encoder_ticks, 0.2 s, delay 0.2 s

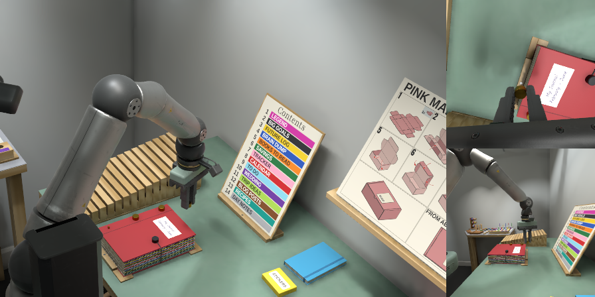R joints 77 30 9 103 -6 47 -87, 218 -479 111, 0 0 -100, -38 93 0, 17. Torso joints 494. Camera -1069 356 1282, 68 -49 -54, -56 -83 6
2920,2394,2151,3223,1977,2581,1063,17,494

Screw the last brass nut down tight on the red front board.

2979,2317,2305,3370,1901,2533,711,10,493
